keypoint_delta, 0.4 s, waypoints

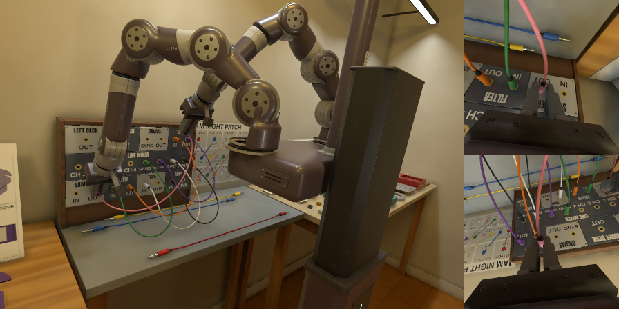R -149 120 904, -43 76 48, -75 0 -66, 12. L -388 330 782, -42 78 47, -75 -1 -66, 17. Base. Camera 456, 3 21 98, 99 -12 0

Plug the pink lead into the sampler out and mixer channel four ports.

R497501501492499492510499508 L506483492491497496507497509 B500500499
